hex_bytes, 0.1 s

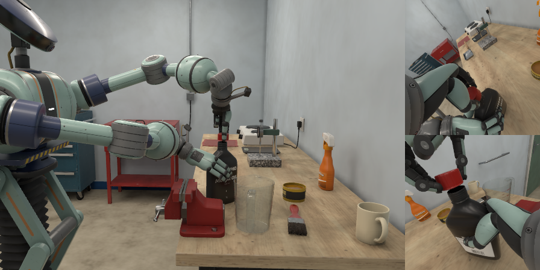R 71 325 1157, 61 65 45, 59 0 -80, 50, tips 16 18 124, 21 83 126, 5 82 125, -12 83 121. L 77 196 1156, -1 100 1, -3 1 -100, 30, tips 14 -23 124, 23 -67 125, 5 -69 125, -10 -43 55. Camera 439, 0 16 99, 100 0 0

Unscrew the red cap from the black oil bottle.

800800800800800800A3B8008008008008008008008008008008008007F17327A88048048ACD6D800800800800800800800800800800800800
